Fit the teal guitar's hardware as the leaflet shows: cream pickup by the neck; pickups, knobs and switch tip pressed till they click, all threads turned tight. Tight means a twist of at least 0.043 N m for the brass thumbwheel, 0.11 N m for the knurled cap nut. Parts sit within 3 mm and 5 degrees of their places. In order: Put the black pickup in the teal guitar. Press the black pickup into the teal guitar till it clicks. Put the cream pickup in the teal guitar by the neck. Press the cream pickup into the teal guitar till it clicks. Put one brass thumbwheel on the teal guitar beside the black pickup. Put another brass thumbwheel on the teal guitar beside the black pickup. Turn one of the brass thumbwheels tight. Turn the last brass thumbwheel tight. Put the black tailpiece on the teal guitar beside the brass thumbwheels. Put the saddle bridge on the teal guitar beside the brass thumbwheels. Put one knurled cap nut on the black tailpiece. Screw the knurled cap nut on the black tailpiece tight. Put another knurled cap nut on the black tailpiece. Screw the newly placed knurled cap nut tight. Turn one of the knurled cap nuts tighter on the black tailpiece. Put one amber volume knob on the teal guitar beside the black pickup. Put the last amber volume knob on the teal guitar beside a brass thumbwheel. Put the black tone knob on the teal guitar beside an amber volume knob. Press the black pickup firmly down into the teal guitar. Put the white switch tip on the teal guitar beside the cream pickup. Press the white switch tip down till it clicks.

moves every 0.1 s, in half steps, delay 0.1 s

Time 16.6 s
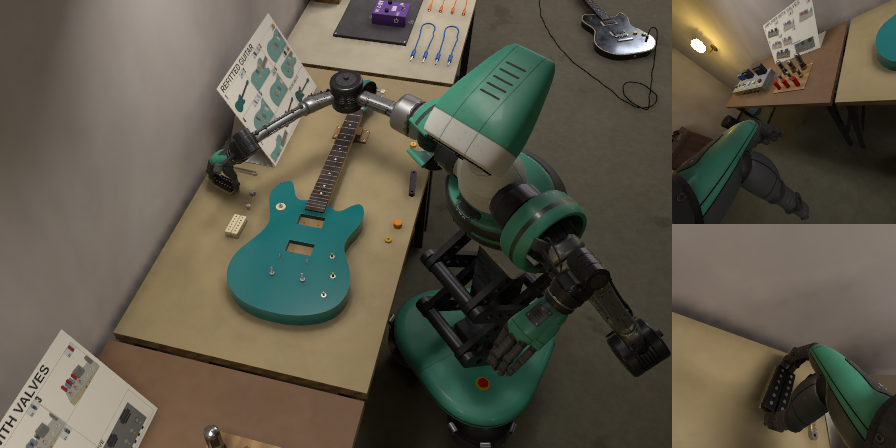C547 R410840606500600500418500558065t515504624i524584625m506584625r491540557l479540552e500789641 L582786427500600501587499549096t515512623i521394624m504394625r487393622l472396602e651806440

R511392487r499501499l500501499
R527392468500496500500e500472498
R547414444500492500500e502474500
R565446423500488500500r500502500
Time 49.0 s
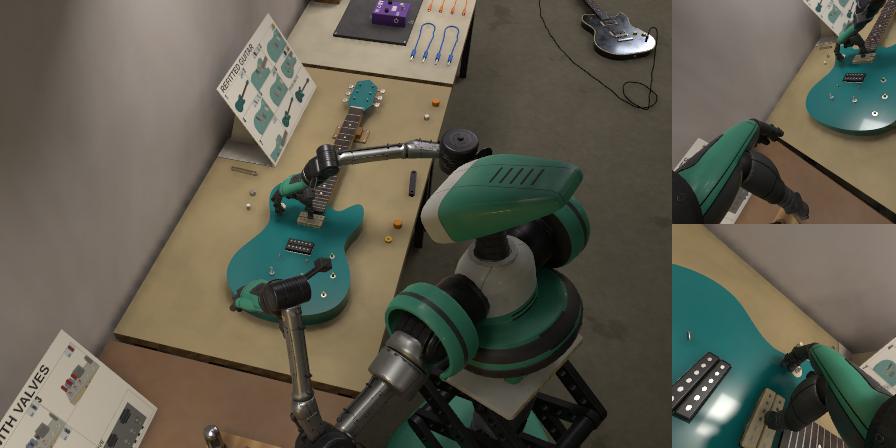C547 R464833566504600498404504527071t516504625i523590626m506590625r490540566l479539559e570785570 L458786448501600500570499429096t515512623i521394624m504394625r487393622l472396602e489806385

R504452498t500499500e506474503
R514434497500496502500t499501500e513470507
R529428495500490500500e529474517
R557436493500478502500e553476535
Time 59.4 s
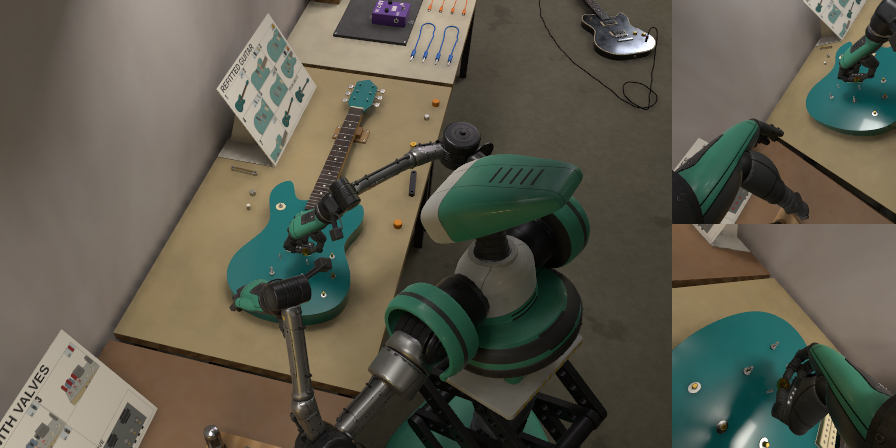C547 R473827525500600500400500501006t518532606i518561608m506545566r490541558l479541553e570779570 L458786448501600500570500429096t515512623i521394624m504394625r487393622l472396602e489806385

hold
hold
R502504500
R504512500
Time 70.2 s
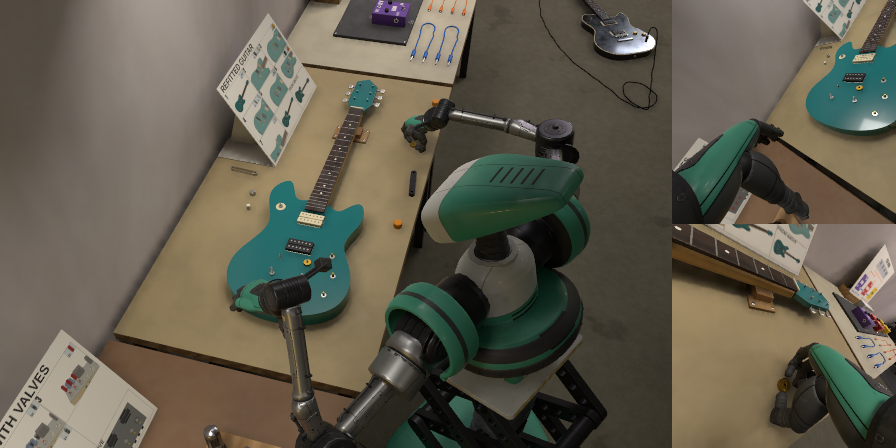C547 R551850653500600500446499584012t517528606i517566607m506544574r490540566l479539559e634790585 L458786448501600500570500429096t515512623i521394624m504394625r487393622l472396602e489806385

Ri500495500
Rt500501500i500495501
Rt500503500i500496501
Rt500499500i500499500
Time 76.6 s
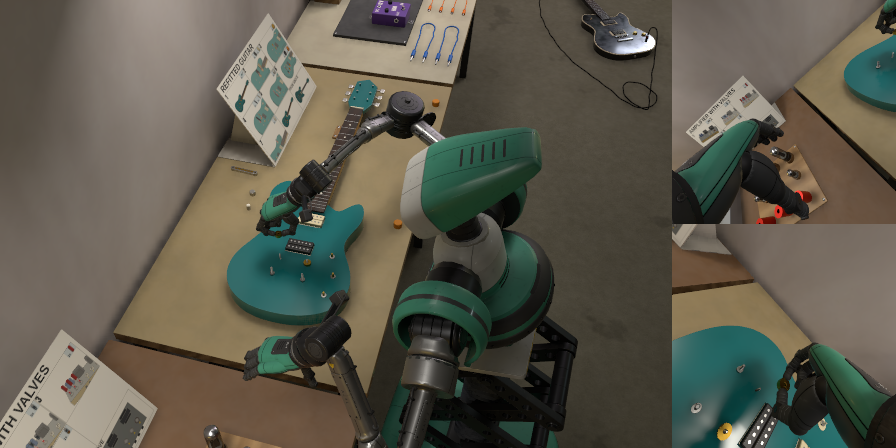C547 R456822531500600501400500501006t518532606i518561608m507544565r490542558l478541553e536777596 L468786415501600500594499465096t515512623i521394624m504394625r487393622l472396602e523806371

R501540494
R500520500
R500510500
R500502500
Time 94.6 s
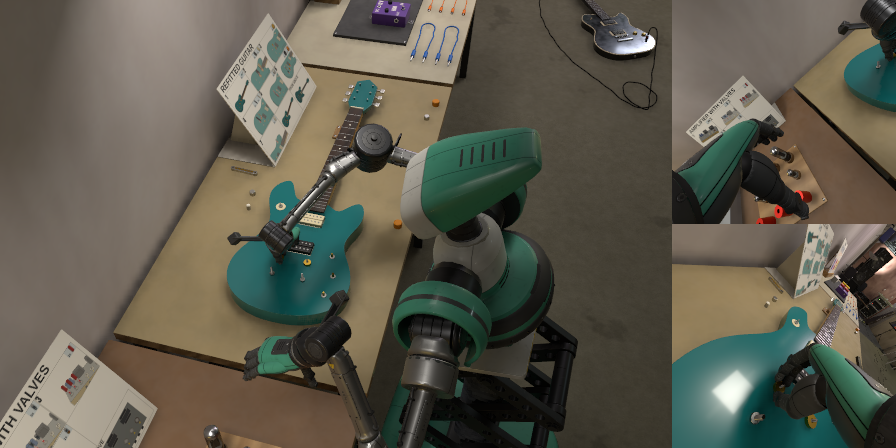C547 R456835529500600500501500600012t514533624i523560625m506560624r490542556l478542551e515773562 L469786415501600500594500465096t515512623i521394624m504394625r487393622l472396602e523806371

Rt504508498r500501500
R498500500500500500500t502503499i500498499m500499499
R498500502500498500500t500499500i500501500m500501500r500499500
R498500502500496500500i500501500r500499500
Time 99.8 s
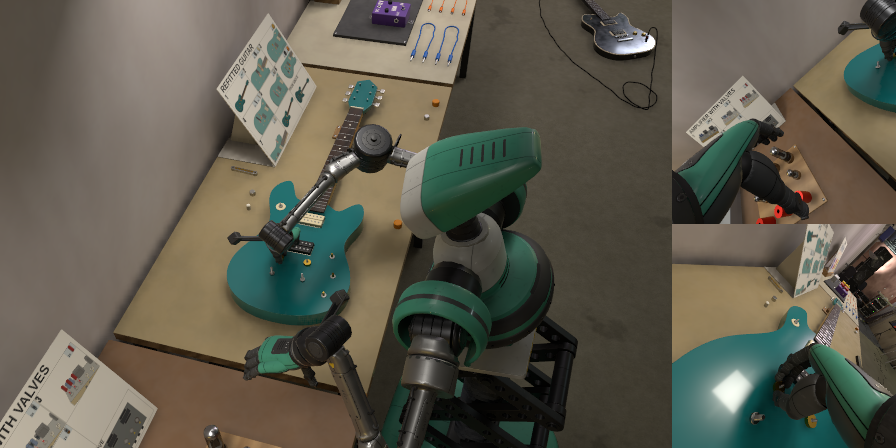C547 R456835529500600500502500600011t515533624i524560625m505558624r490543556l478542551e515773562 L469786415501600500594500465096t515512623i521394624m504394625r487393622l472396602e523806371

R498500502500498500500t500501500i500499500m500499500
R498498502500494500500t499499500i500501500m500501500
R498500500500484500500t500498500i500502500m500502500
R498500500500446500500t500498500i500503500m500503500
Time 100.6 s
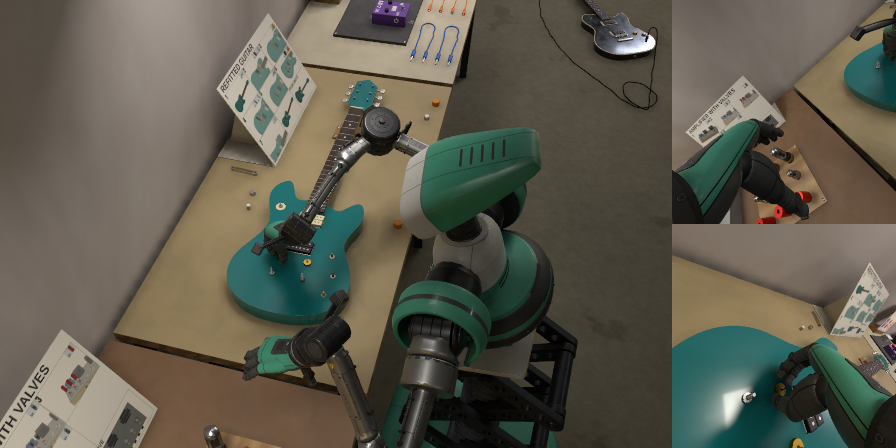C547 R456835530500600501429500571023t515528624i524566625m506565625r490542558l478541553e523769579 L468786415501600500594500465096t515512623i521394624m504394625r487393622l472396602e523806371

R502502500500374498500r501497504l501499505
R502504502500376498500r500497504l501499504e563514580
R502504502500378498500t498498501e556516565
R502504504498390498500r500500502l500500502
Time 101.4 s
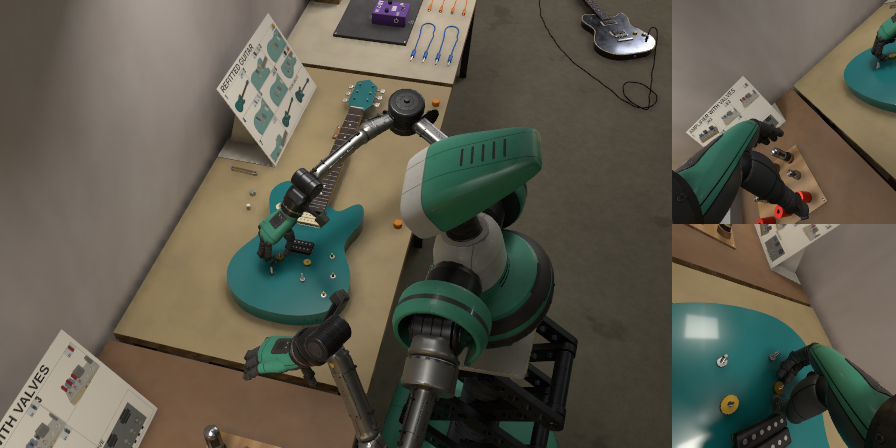C547 R456834530499600501425500434021t516530623i524566625m506565624r490540563l479539557e538777598 L468786415501600500594500465096t515512623i521394624m504394625r487393622l472396602e523806371

R502506500498406496500t499496501i500501501m500503501r500500502l500500502e468598481
R502506500498394496500t499494501l500499502
R504506498500384496500t499495501i500500501m500499501r500500503l500500503
R506508497501376494500i501496500m500496500
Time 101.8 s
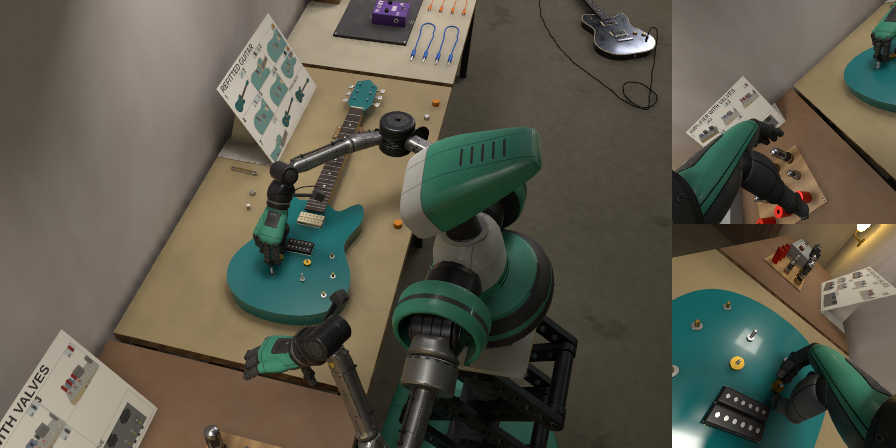C547 R455834530498600500486500401026t515526624i523566625m506566625r490540565l479539559e530791591 L468786415501600500594500465096t515512623i521394624m504394625r487393622l472396602e523806371

R506508499501384494500m500495500
R504506498501422494500i501495500m500495500
R504506502502464496500i500496500m500496500
R504506504502490498500i500496500m500497500
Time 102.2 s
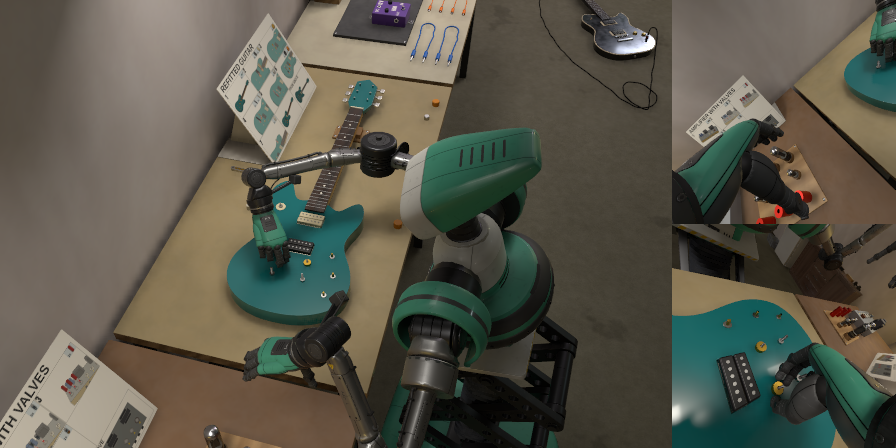C547 R455834529499600499541500409021t515525624i524562625m506560625r490540566l479539560e520792577 L468786415501600500594499465096t515512623i521394624m504394625r487393622l472396602e523806371

R504506504502506498500t500503500i500499500m500499500e503496506
R502508504502546498500t500508499i500497499m500498499r500500499l500500498e526500546
R500508504502588498500t501512497i500495498m500496498r500500497l501500497e553502581
R499508506500612500500t501510498i499495499e570498595
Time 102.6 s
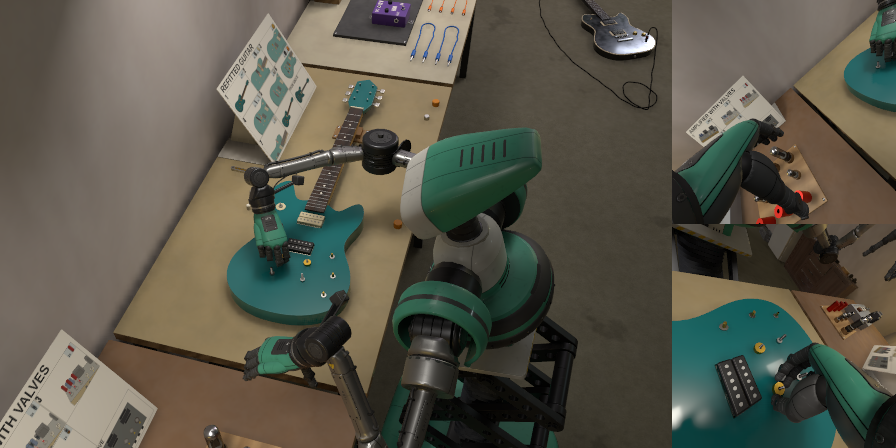C547 R456834529499600500524500403015t515530624i524560625m506558625r490540565l479539559e521791580 L468786415501600500594500465096t515512623i521394624m504394625r487393622l472396602e523806371

R498506504500616502500m500495498r500500497l501501497
R500506502500612502500t501506499r500500497
R500506502498608502500m499494498r500500497l500500498
R498504504498604502500i499499500r500500497l500500498e536456529
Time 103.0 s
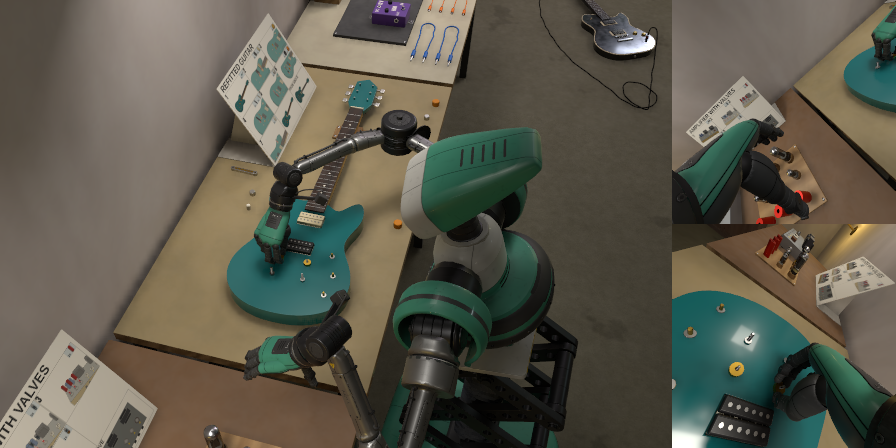C547 R456834529499600501450501413011t514532624i524557624m507558625r490540561l479540555e534789596 L469786415501600500594500465096t515512623i521394624m504394625r487393622l472396602e523806371

R500504502498600502500l500500498
R500504502500600500500t503506498r500501497l500501498
R500504502500604500500
R498504502500608502500
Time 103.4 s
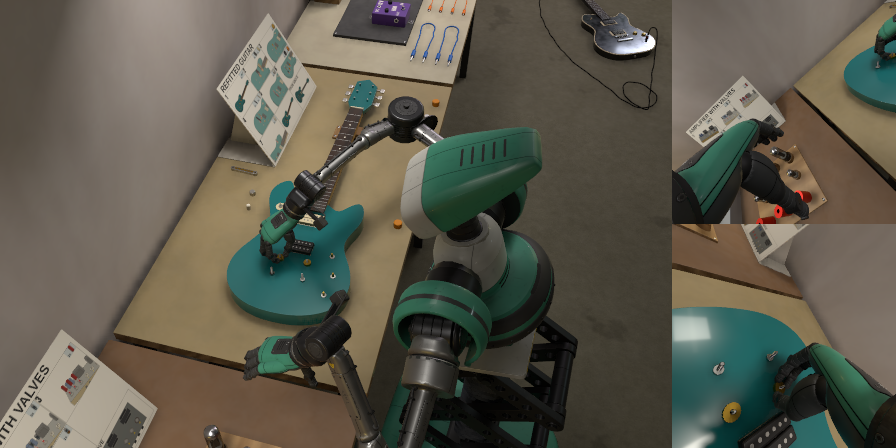C547 R456834529500600500407500464011t515532624i523558625m506557625r490540558l479541553e538781599 L468786415501600500594499465096t515512623i521394624m504394625r487393622l472396602e523806371

R498502500500614502500t501506499i500498499r499501499l500501499
R500502500500616502500
R500500498500618502500e435492422
R500500498502618502500t502508498i499496499m500495498r500502499l500500499
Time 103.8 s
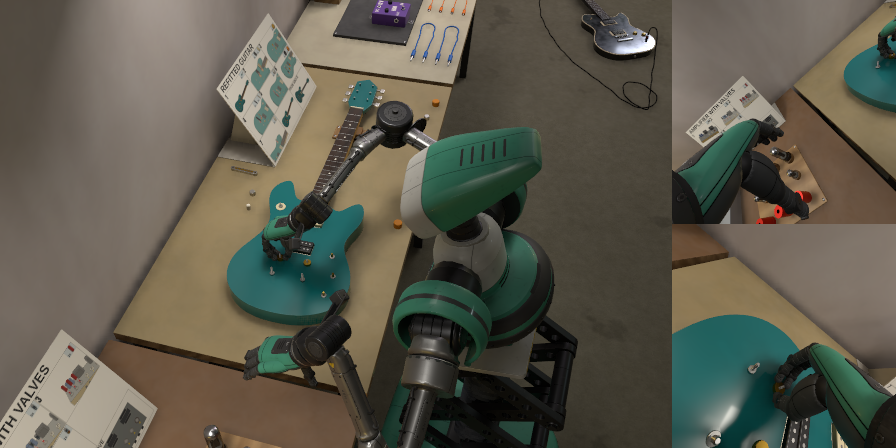C547 R456835530500600499408500539011t514532624i524558625m506557625r490541557l478542552e530779591 L468786415501600500594499465096t515512623i521394624m504394625r487393622l472396602e523806371

R498500498502620502500e438506406
R500500498502620500500e447490399
R500500498500618500500e457466394
R500500498502604500500e473456403
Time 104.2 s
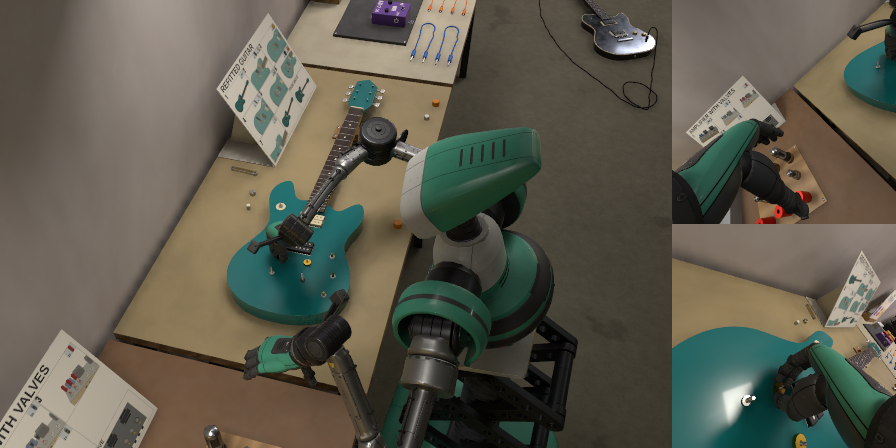C547 R456835530500600499464501593011t514532624i523558625m506557625r490543556l478542551e519778575 L468786415500600500594500465096t515512623i521394624m504394625r487393622l472396602e523806371

R500498498502566502500
hold
hold
hold
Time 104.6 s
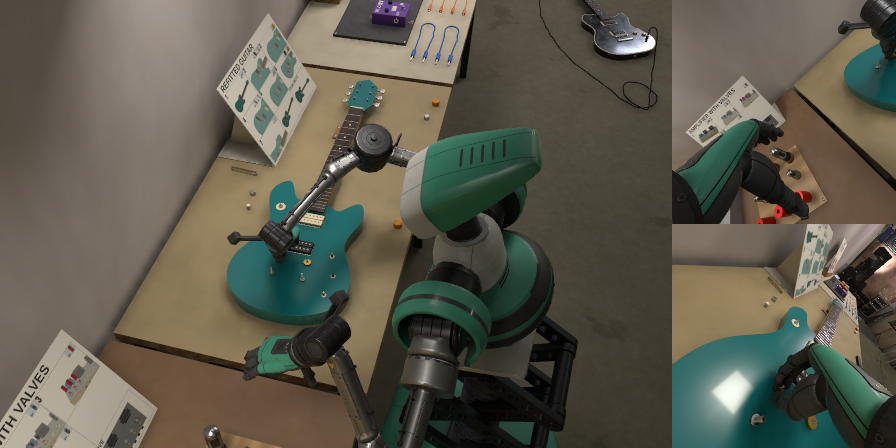C547 R456835530500600500502500600011t514532624i523558625m506557625r490543556l478542551e515773562 L468786415501600500594499465096t515512623i521394624m504394625r487393622l472396602e523806371

R498498498500500500500t502507498
R498498498500496500500t501503499i500499499m500498499
R498498500500494500500t500499500i500501500m500501500
R498498500500484500500
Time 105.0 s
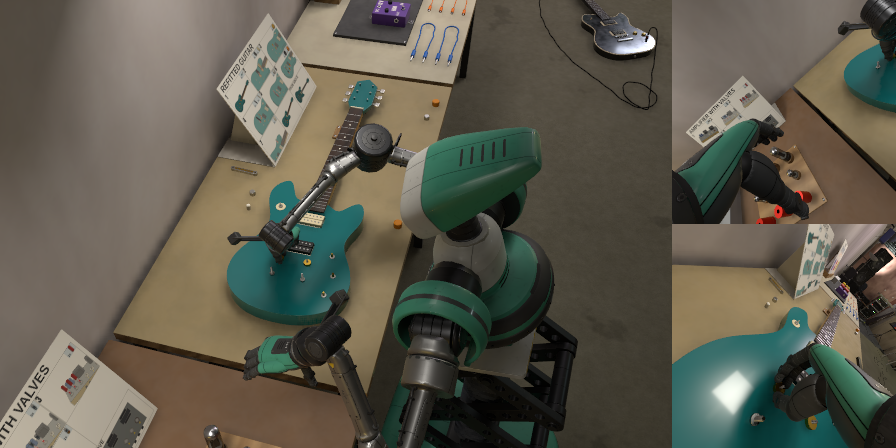C547 R456835530500600500500500600012t514532624i524558625m506558625r490543556l478542551e515773562 L468786415501600500594500465096t515512623i521394624m504394625r487393622l472396602e523806371

R498500500500446498500t500498500i500502500m500501500e517476534
R500500500500404498500t500498500i500503500m500502500
R500500500500380498500t500496500i500504500m500503499
R502500500500374498500t500494500i500506500m500509499r500498504l501498504e556482597
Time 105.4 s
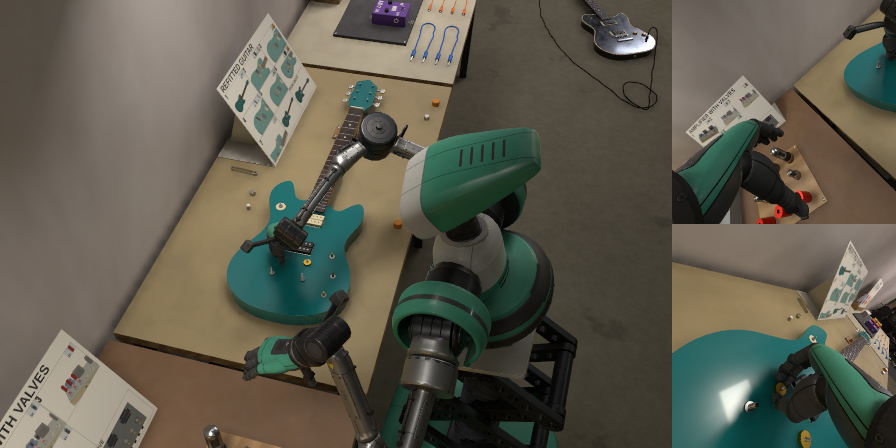C547 R456835530500600500447500585018t514529624i524561625m506561625r490543556l478542551e521768573 L468786415501600500594500465096t515512623i521394624m504394625r487393622l472396602e523806371

R502502500500374498500t500494501i500506501m501508500r500499504l500499503
R502502502500374498500t500494501m501505501r500498507l501498506e566506594
R502502502500376498500r500500504l500500503
R502504502500378498500r500500503l500500503e556514565
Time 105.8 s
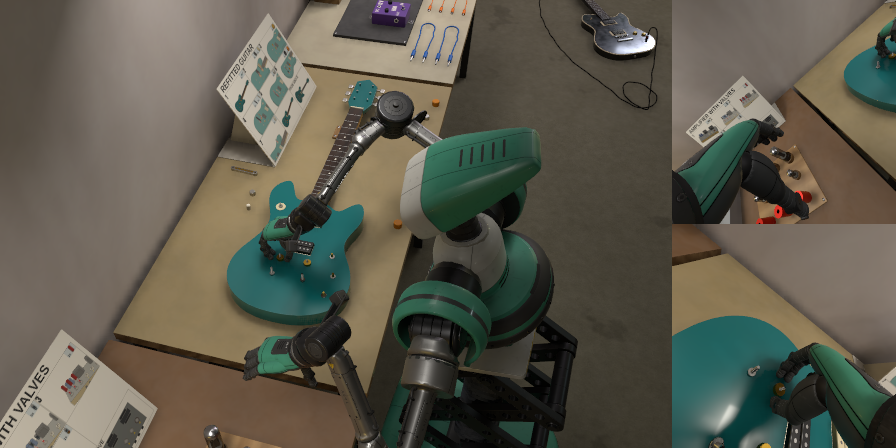C547 R456835530500600501401500514030t516523624i523568626m507568625r490541563l478539557e533768591 L468786415501600500594500465096t515512623i521394624m504394625r487393622l472396602e523806371

R502506502498390498500m500499500r500500502l500500502
R502506500498402498500t500502500r500500502l501499503
R502506500498410496500t500504500l501500501
R500508498498412496500t500504500i501499499r500499501l501500501e491562507
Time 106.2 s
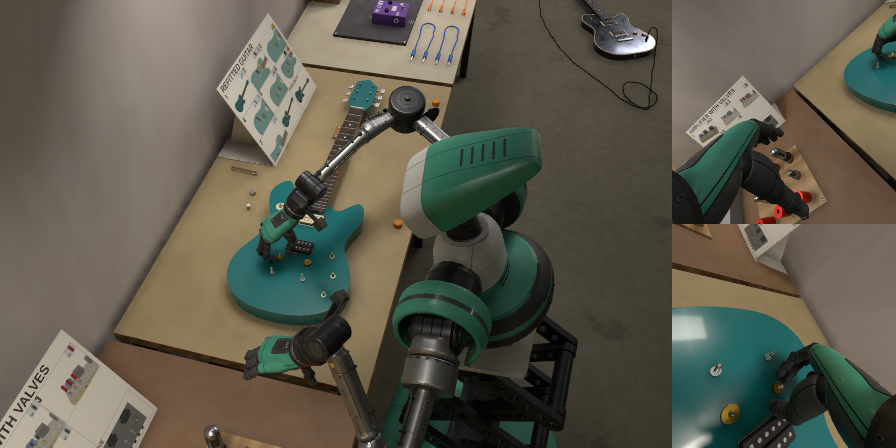C547 R456834530499600501412500452031t515523625i523568626m507568625r490541565l479539559e538771597 L468786415501600500594500465096t515512623i521394624m504394625r487393622l472396602e523806371

R500508498498414496500r500499501e482590498
R502508498498410496500e469606483
R502508500500396496500e454588458
R502508500501380494500t499503500i500498501m500496500e436552430
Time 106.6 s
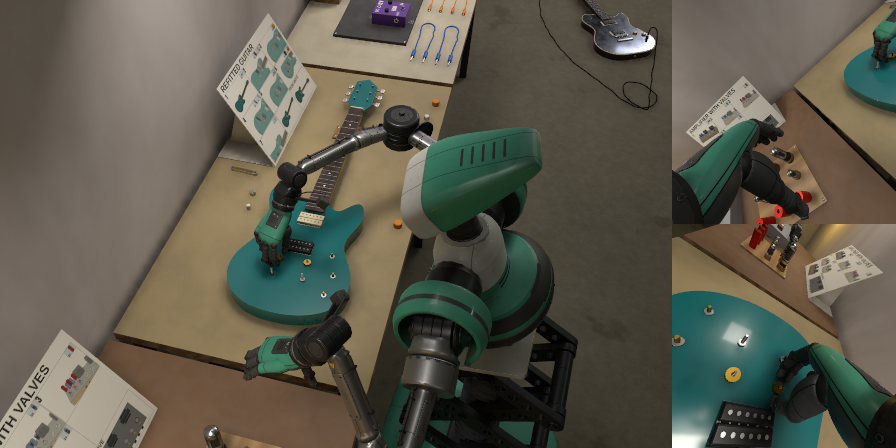C547 R456834530498600501465500406026t517526624i524568625m506567625r490540566l479539560e533790595 L469786415501600500594500465096t515512623i521394624m504394625r487393622l472396602e523806371

R502508500501372494500t498505500i500492501m500495500e424520407
R506508499499382494500i500490500m500495500e427504399
R506508501501424494500t500505500i500493500m500495500
R506508503502466496500t500501500i500498499m500499500
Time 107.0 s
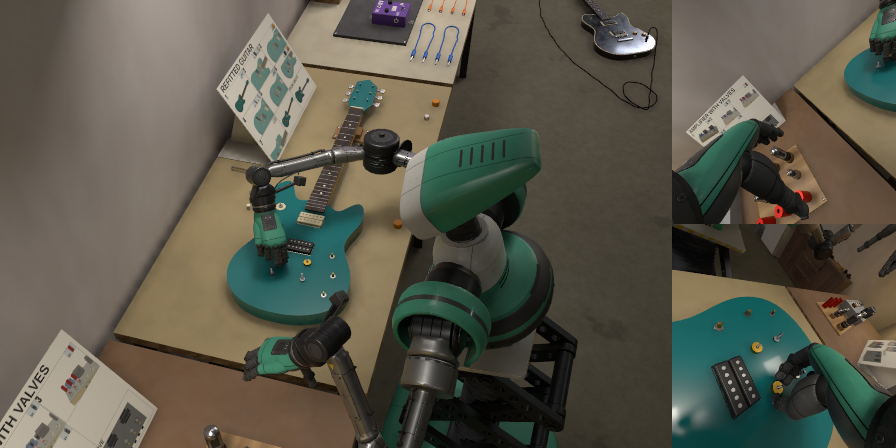C547 R455834529498600499535500406017t515530625i524562626m506562625r490540566l479539560e522792582 L468786415501600500594500465096t515512623i521394624m504394625r487393622l472396602e523806371

R504508504502488496500t500505498i500498499m500499499r500500499l500500499
R504508502502504498500t501509497i500495498m500498498r500500497l500500497
R502508502500546498500t501510497m500497498
R502508502500590500500i499495499r500500497l501500497e553508583
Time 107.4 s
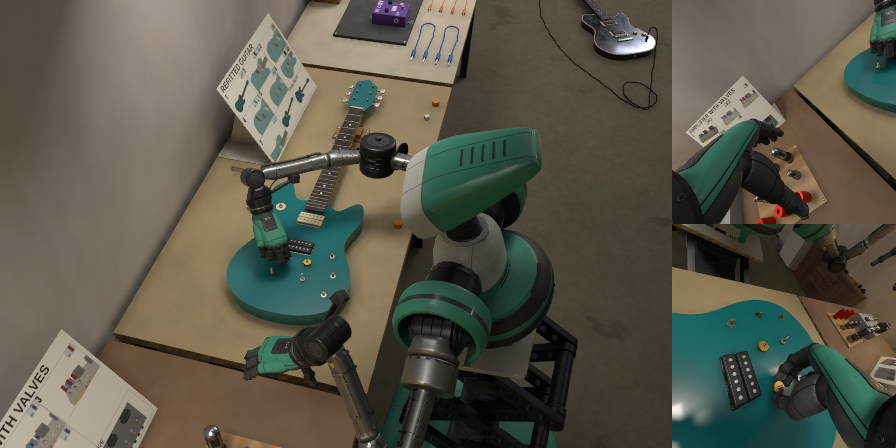C547 R456834529499600500538501408013t515532624i524561625m506559624r490540564l479539558e520792577 L468786415501600500594500465096t515512623i521394624m504394625r487393622l472396602e523806371

R502508502500612500500r500500497e568500592
R500506502500616500500t503508498m500498500l501501498e567488580
R500506500498612500500r500500497l500500498
R498506500498608502500
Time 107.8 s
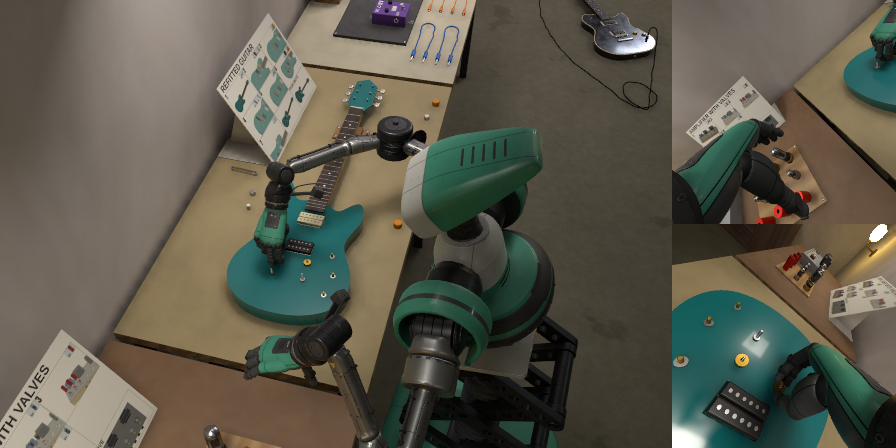C547 R456834530500600501458501409011t513533624i524559625m507559624r490540560l479540554e534791596 L469786415501600500594500465096t515512623i521394624m504394625r487393622l472396602e523806371

R500506500498602502500r500501497l500500498e534462529
R500506500498600502500
R500504500498600500500e498476498
R498504500498604500500r499501499l500501499
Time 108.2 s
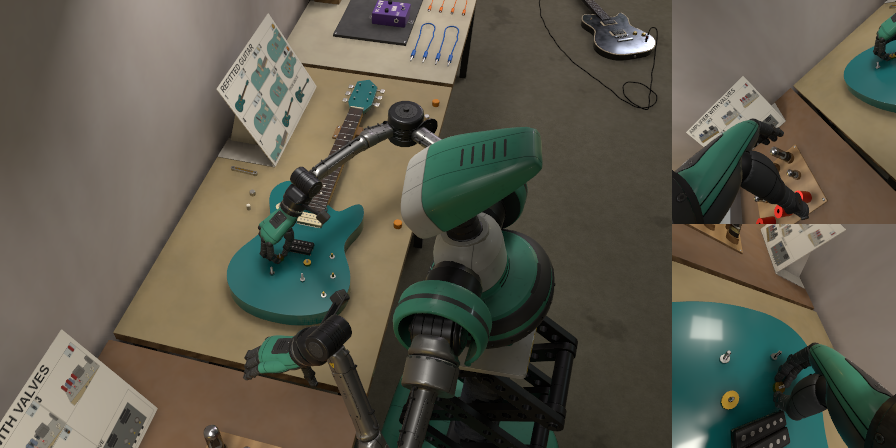C547 R456834530500600500410500456011t514533624i524559625m507559624r490541558l479540553e538784600 L469786415501600500594500465096t515512623i521394624m504394625r487393622l472396602e523806371

R498504500500608500500
R498502500500614502500
R498502498500618502500m499498499r500501499l500501499e440486434
R498502498500620502500
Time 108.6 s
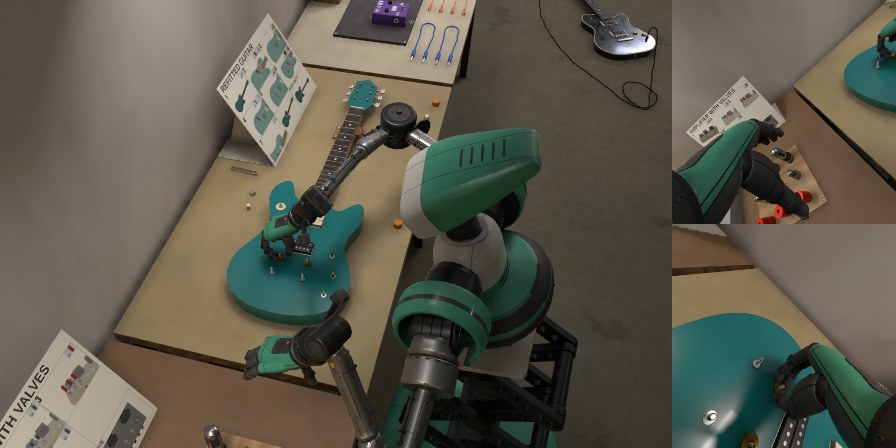C547 R456835530500600499404500529011t513533624i524559625m506558624r490542557l478541552e530782592 L469786415501600500594500465096t515512623i521394624m504394625r487393622l472396602e523806371

R498502498502618502500e434494412
R498500498502618500500e438502406
R498500500502620500500e447480399
R500500500500620500500t504509498i500496499m500497499r500501499e457456394
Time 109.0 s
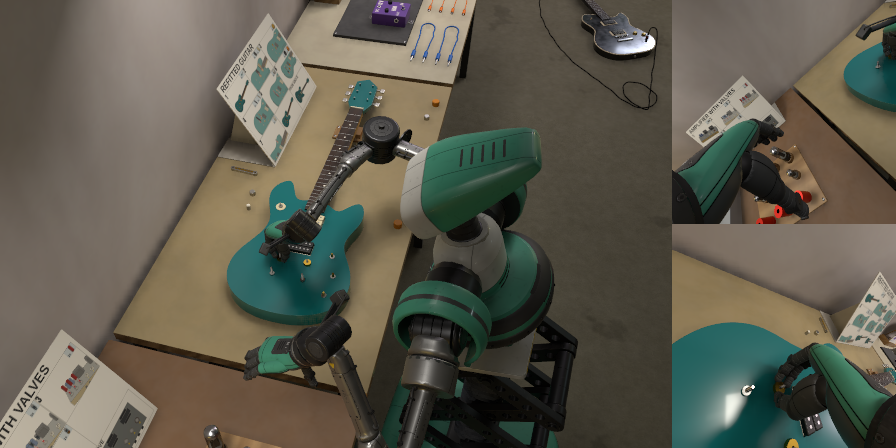C547 R456835530500600499454501589011t513533624i523559625m506559624r490542556l478542551e519780575 L468786415501600500594500465096t515512623i521394624m504394625r487393622l472396602e523806371

R500500500502606502500e471450403
R500498500502566502500
hold
hold
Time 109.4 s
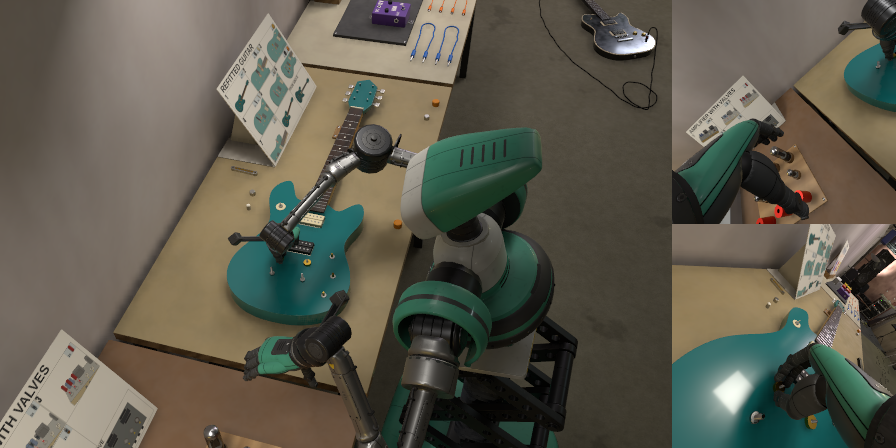C547 R456835529499600500501500600010t514534624i524559625m506559624r490543556l478542551e515774563 L468786415501600500594500465096t515512623i521394624m504394625r487393622l472396602e523806371

hold
Rt503507498
R498500500500498498500t501503499i499498499m500499499
R498500502500494498500t500499500i500501500m500501500
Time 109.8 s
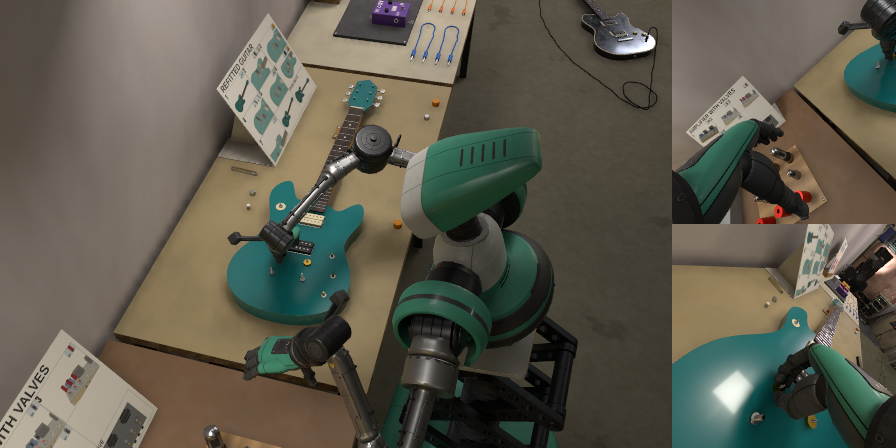C547 R456835529500600500500500600011t514533624i524559625m506559624r490543556l478542551e515774563 L468786415501600500594500465096t515512623i521394624m504394625r487393622l472396602e523806371

R498500502500486500500t500499500
R498500500500448500500t500499500i500502500m500502500e517478536
R498500500500406498500t500499500i500503500m500503500
R500500502500380498500t500496500i500504500m500504500e546470588
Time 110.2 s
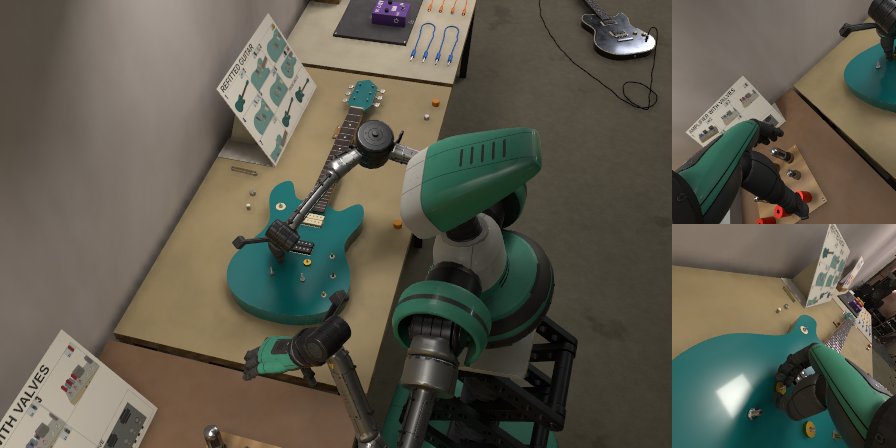C547 R455835529500600500466500594015t514531624i524561625m505561624r490543555l478542551e518771569 L468786415501600500594499465096t515512623i521394624m504394625r487393622l472396602e523806371

R502502502500374498500t501494500i500506500m500506500r500498504l500498504
R504502502500372498500t501493500i500505500m501505501r500499503l500499503e562492596
R502502502500374498500r500498506l501498506
R502502502500376498500t499495500r500499504l501499504
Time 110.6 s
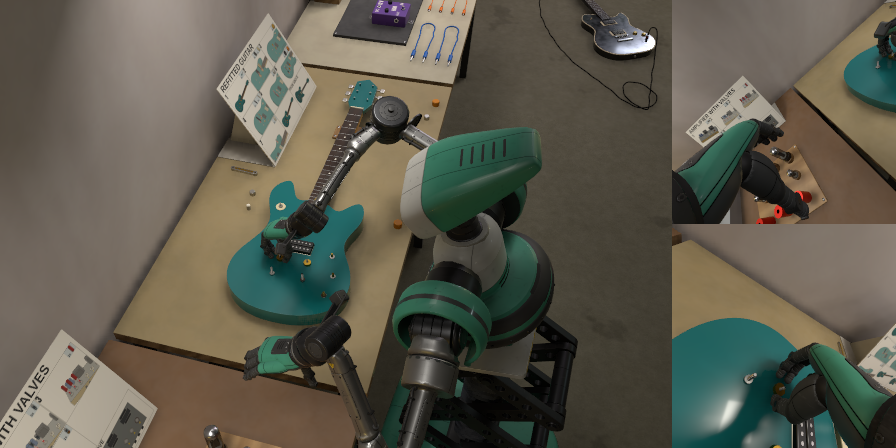C547 R456835530500600501406500534027t516526624i524567625m506567625r490541560l478540555e530769588 L468786415501600500594499465096t515512623i521394624m504394625r487393622l472396602e523806371

R502504502500380498500t499496501l500500503e556518565
R502504500498390498500t499500501r500500504l500500503e542512544
R502504500498402498500t500504500i500498500m500499500
R500506500498410498500t500509498i499496499m500497499r500500501l501500500
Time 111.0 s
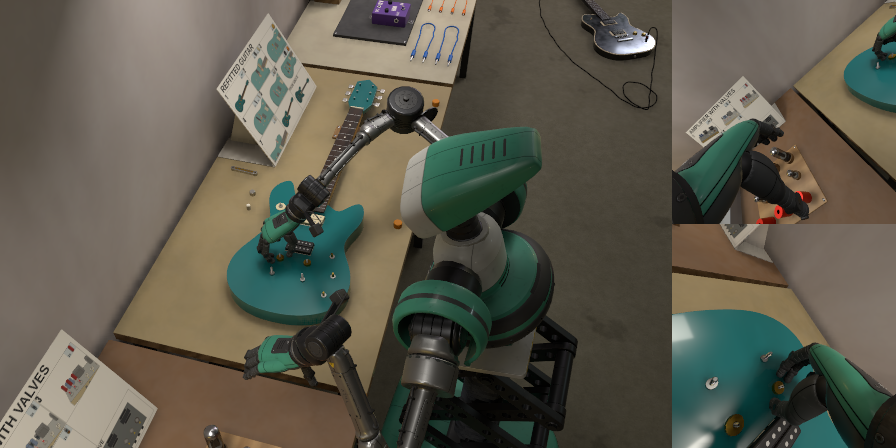C547 R456834529500600501409500459029t516524625i524567625m506567625r490540565l478539559e538772597 L469786415501600500594500465096t515512623i521394624m504394625r487393622l472396602e523806371

R498506502498412498500t499511497i499495499m500496498r500500497l501500497
R500506500498412496500t499499500i500501500m500502500r500500501l501500500e482584498
R502506500498406496500i501502501m500503501e468598481
R502508500499396494500t499494502i501503501r500500502l500500502
